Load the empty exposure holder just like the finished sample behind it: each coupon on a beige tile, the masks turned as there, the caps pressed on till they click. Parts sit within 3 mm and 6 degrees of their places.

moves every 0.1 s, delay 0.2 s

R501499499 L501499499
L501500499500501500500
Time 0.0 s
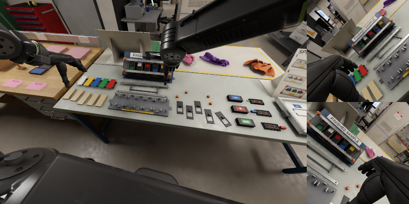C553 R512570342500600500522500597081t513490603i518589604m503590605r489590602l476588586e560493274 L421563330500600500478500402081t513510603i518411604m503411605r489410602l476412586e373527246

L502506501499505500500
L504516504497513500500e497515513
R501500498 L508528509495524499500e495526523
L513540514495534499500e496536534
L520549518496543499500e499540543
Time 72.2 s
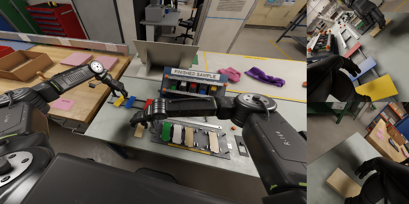C553 R479628307500600500402500522049t512508605i520570605m505570605r492533555l482533550e574567292 L445620355500600500402500520050t512492605i520429606m505429605r492466555l482468550e393565296

hold
R500501499
hold
hold
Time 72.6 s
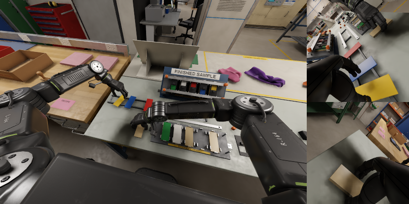C553 R479630307500600500402500522049t512508605i520570605m505570605r492533555l482533550e574568291 L445620355500600500402500520050t512492605i520429606m505429605r492466555l482468550e393565296

hold
Rt500503500i500497500m500497500
R501499498t500505500i500495500m500495500
Ri500495500m500495500
Rt500504500i500495500m500495500
Rt500504500i500495500m500495500
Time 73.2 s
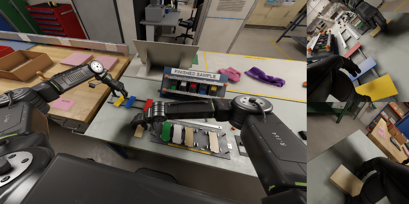C553 R479630307500600500402500522043t512511605i520567605m505567605r492533555l482533550e574568291 L445620355500600500402500520050t512492605i520429606m505429605r492466555l482468550e393565296

Rt500504500i500495500m500495500
Rt500502500i500499500m500499500
Rt501508499i499498500m500498499r499501499l500500499
R501500498t501514497i499495499m500495498r500500498l500500498
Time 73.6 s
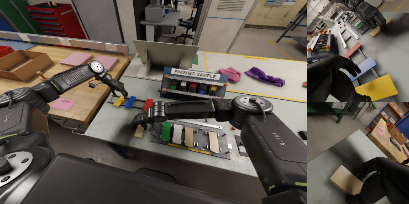C553 R479630307500600500402500522037t512513605i520563605m505563606r492533555l482533550e574568291 L445620355500600500402500520050t512492605i520429606m505429605r492466555l482468550e393565296

R501498498t501516497i499494499m500493498r500500497l501500498
R501490498t501516497i499491498m500491498l501501498
R503479498r500500498l501501498
R512464497501500501500r500500498l500500498
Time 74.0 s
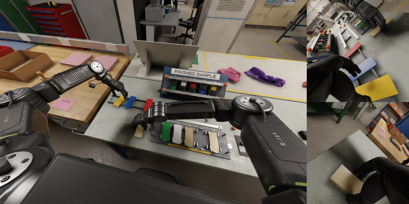C553 R479630307500600500402500522035t513515604i520563605m506563605r492534552l482533548e574568291 L445620355500600500402500520050t512492605i520429606m505429605r492466555l482468550e393565296

R525455494501500502500r500500498l500500498
R547461490501500503500
R567473486501500504500m499492498r500500498l500500498e566480467
R582486483502500505500e577484451
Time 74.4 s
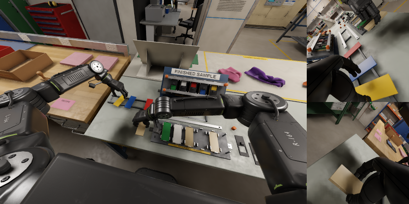C553 R486618305498600501403498522035t513515604i520562605m506563605r492534550l482534545e582562290 L445620355500600500402500520050t512492605i520429606m505429605r492466555l482468550e393565296

R589494482502500505500
R591498481502500505500i500492499r500501499l500501499
R592499481502500505500
R592501480501500505500
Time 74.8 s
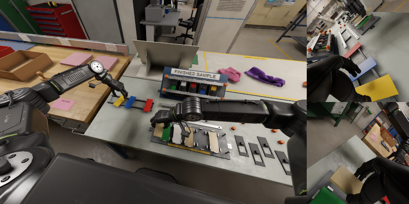C553 R508615302494600503403493522035t513515604i520562605m505562605r492533549l482534544e600558278 L445620355500600500402500520050t512492605i520429606m505429605r492466555l482468550e392565296

R591502481502500505500
R587506482501500505500r499501499
R580509483502500505500
R563514487
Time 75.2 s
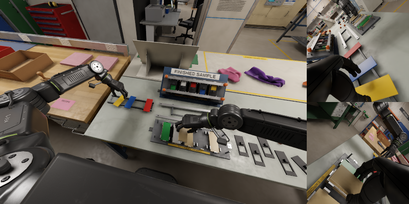C553 R536615296488599506403487522035t513515604i520562605m505563605r492534548l482535543e620556251 L444620355500600500402500520050t512492605i520429606m505429605r492466555l482468550e392565296

R544517491501500502500
R525514495
hold
hold
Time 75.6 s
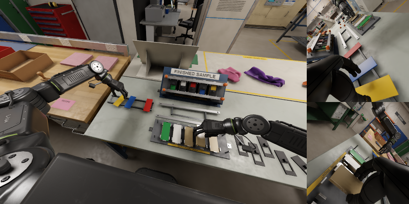C553 R556620293484598507404482522035t513515604i520562605m505563605r491535547l482535543e625556230 L444620356500600500402500520050t512492605i520429606m505429605r492466555l482468550e392565297

hold
hold
hold
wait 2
R499500499
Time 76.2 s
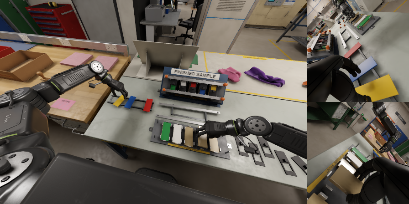C553 R557621293484598507404483522035t513515604i520562605m505563605r491535547l482535543e625556229 L444620356500600500402500520050t512492605i520429606m505429605r492466555l482468550e392565297

hold
hold
R499499499
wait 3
R500504499 L499497499500504500500
R500508499500499501500 L498494498500509500500e504495505
R500509499 L496494498500516500500e508492510
R500506498 L495496498500520500500e511489514
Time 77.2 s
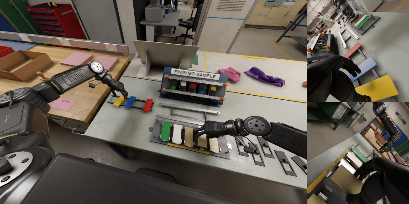C553 R557622293484598507404483522035t513515604i520562605m505563605r491535547l482535543e625557230 L444620356500600500402500522050t512492605i520429606m505429605r492466555l482468550e393565297

R501503496500500500500t500516497r500501499 L495501499500520500500e513488515
R501501494 L495504499500517500500e512488514
R502500494500500499500 L496504499e509490511
R503500496499500497500 Le505494506
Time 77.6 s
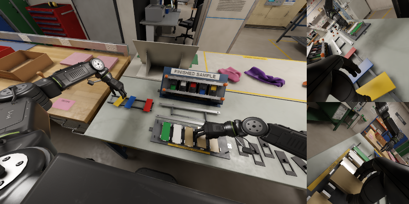C553 R557624292483598507404482521035t512515604i520562605m505563605r491536547l482535543e625557229 L443619355500600500409500541050t512492605i520429606m505429605r492466555l482468550e396561301

R502501498497500493500e500494508
R499502499495500489500
R497503500495499488500
R497504500495500488500
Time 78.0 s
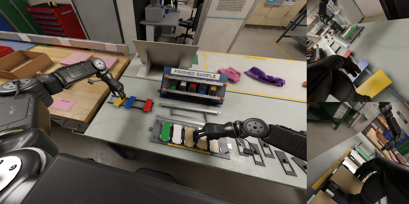C553 R558624291486599506404485521035t512515604i520563605m505563605r491536547l482535543e625557229 L442620355500600500412500547050t512492605i520429606m505429605r492466555l482468550e397559302

R497507500
R498510500
hold
R499505499
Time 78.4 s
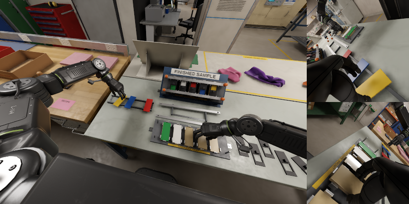C553 R557626291498600500402498522035t512515604i520563605m505563606r491536547l482535543e625556235 L442620355500600500412500547050t512492605i520429606m505429605r492466555l482468550e397559302

hold
L500500499
hold
hold
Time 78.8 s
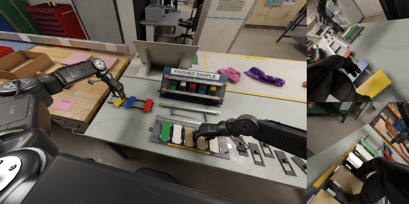C553 R557628292499600500402499522035t512515604i520562605m505563605r491536547l482535543e624556236 L442620355500600500412500547050t512492605i520429606m505429605r492466555l482468550e397559302

hold
hold
L501499498
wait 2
Rt502516497i499492498
hold
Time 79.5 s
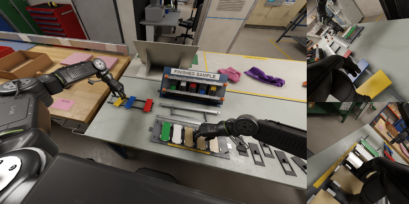C553 R557628292499600500402499522035t512515604i520562605m505563605r491536547l482535543e624556236 L442620355500600500412500547050t512492605i520429606m505429605r492466555l482468550e397559302

hold
L500506498500501500500
L499513498e504502503
L499519498e505504503
L499521499e506505504
L500518499
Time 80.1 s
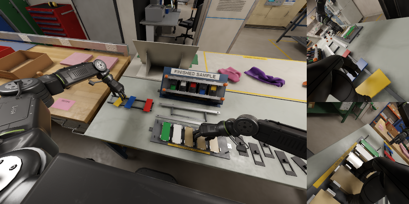C553 R557628292499600500402499522035t512515604i520562605m505563605r491536547l482535543e624556236 L442623355500600500412500547050t512492605i520429606m505429605r492466555l482468550e397560302

L500514499
L500508499
hold
hold
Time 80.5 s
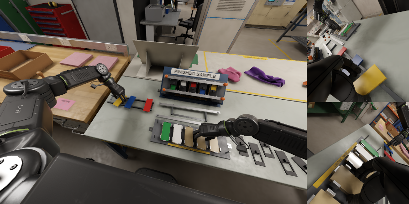C553 R557628292499600500402499522035t512515604i520562605m505563605r491536547l482535543e624556236 L442628355500600500412500548050t512492605i520429606m505429605r492466555l482468550e398561303

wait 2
Rt501508499i499496500m500496499 Lt500495500i500504500m500506500
R500499499t500499500i500499500m500499500 L500499500t500489500i500510500m500511500
Ri500501500m500501500 Li500510500m500505500
Rt500499500i500502500m500502500 Lt500496500i500505500m500506500
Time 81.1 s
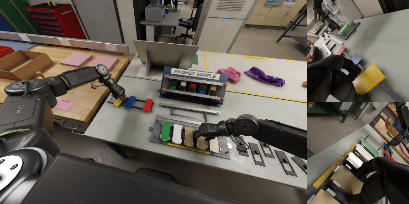C553 R557628292499600500402499522036t512514605i520563605m505563605r491536547l482535543e624556236 L442629355500600500412500548045t512490605i520431606m505432606r492466555l482468550e399561303

Rt500499500i500503500m500503500 Lt501498499i500502499m500503499
R500498499t500498500i500503500m500503500 Lt501492498i500505498m500506498r500500499l500499499
R500490499t500495500i500505500m500506500r500499503l500500501 Lt501485497i500507499m500507498r500500497l501500498
R502481499l500498505 Lt501483497
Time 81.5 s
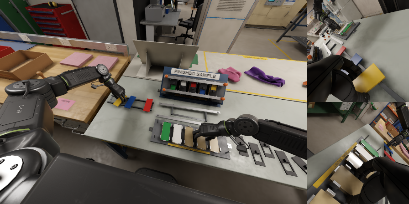C553 R557628292499600500402499522040t512512605i520565605m505565606r491536547l482535543e624556236 L442629355500600500412500548037t512487605i520437606m505437606r492466555l482468550e399561303

R511474498t501498500i500503500r500498506 Li499507499m499507498l501500498
R525473497500499500500r500500504l500499502 L500498498i499508498m499508498r500500498l501500498
R545476495r500500502l501500501 L501491498r500500498
R564480494r500500502l501500501 L506482498r500500498l500500498e498489499
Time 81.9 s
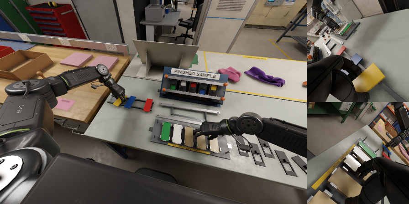C553 R559622291499600500402499522049t512508605i520570605m505570606r492534551l482533547e625554232 L442629355500600500412500548035t512485604i520438606m505438605r492466552l483467548e399561303

R578483492500499500500l501499502 L521475494500499500500e500484503
R585485491l500500501 L539472490500498499500r500500498l500500498e501484503
R585488491500498499500r500500502l500500501 L558477485500497498500e506489506
R580490492 L571483481500496497500e511495509
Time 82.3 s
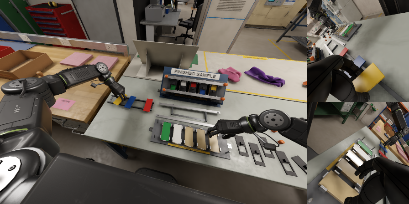C553 R578616290499600500402499521049t513509605i520570605m505571606r492534554l482532549e626551220 L446624354500600500412500547035t512486604i520438605m505438605r492466550l482467545e398558304

R565491493l500500501 L578490477499496497500i499507499r500499498l500499499
R548493495 L582495473499495497500
R529496496 L582497471499495496500
L581499468499495496500
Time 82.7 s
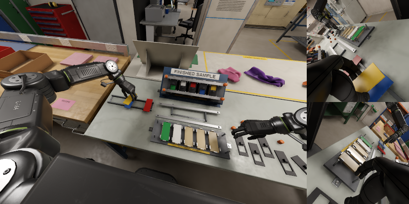C553 R602613288499600500402499519049t513509605i520570605m505571606r492534555l482532550e626550215 L467619349502600500410502543035t512486604i520438605m505438605r492466548l482467544e402557307

L580499467499495496500e533506518
L580499465499495496500e537502519
L579499463500495496500e541501519
L579500460500495495500e544499518
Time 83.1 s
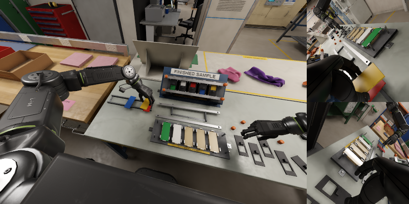C553 R607612287500600500402500519049t513509605i520570605m505571606r492534556l482532550e626550214 L493619340505600499408505538035t512486604i520438605m505438605r492465548l482466544e412558313

L577500458500496495500e549499517
L576499456499496495500e555496516
L574499454499496496500e557496513
L573499453500495496500e561494510
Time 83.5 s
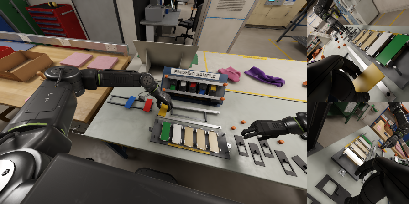C553 R607612287500600500402500519049t513509605i520570605m505571606r492534556l482532550e625550214 L515619329508600499406508534035t512486604i520438605m505438605r492465548l482466544e423558317

L572499451500495496500e566491506
L571500448500495496500e570488502
L570500446500495496500e571488497
L568501445500496496500
